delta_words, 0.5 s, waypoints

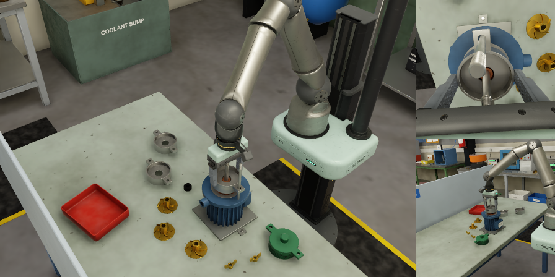R 59 934 897, 0 100 0, -80 0 -60, 86. Base. Camera 1117, 0 66 75, 100 -1 0

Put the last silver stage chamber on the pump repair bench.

R left 5 up 155 away 12 tipaway 0 close 10 B500500500
